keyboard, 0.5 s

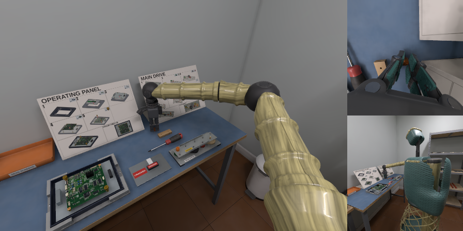R -111 580 698, 0 100 -1, -17 1 99, 14. Base. Head -20 35. Camera 607, 0 58 81, 100 0 0

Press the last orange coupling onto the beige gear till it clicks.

> d19 r71 s8 e1 x14
